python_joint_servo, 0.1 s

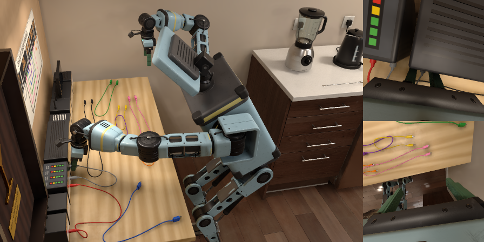R joints 62 122 -9 115 125 -98 17, 313 -475 285, 0 0 -100, 0 -100 0, 110. L joints 119 -1 -86 37 75 -77 40, 725 47 48, 28 0 -96, 0 -100 0, 28. Torso joints 335. Base. Camera 568 1290 1184, -21 -78 -59, -97 22 5
right.servo_j([1.079, 2.124, -0.157, 2.005, 2.187, -1.719, 0.292])
right.gripper.move(0.110)
left.servo_j([2.073, -0.021, -1.499, 0.653, 1.305, -1.350, 0.691])
left.gripper.move(0.028)
torso.move(0.335)
base.move(0.000, 0.000, 0.000)

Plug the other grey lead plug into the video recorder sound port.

left.servo_j([2.063, 0.083, -1.524, 0.888, 1.238, -1.307, 0.831])
left.gripper.move(0.024)
